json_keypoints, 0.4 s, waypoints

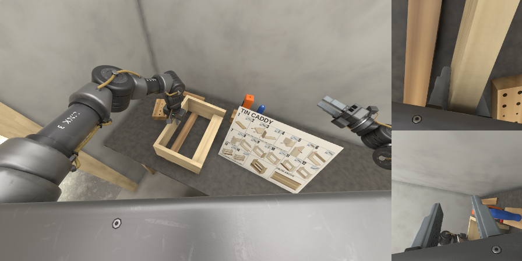R 516 -549 320, 82 57 0, 24 -35 -91, 41. L 600 99 87, 4 7 -100, 44 90 8, 18. Base. Camera 120 -2 765, 52 -2 -85, -3 -100 0
{"right": {"points": [417.7, -617.3, 320.3, 509.0, -538.1, 347.3, 523.3, -559.2, 292.2]}, "left": {"points": [595.5, 90.6, 206.5, 608.4, 116.3, 88.5, 591.9, 82.5, 85.4]}, "base": [0.0, 0.0, 0.000]}

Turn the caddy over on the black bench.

{"right": {"points": [416.6, -617.3, 320.8, 507.8, -538.2, 347.9, 522.2, -559.3, 292.8]}, "left": {"points": [597.5, 93.8, 201.1, 603.3, 107.6, 81.6, 594.5, 89.6, 80.8]}}
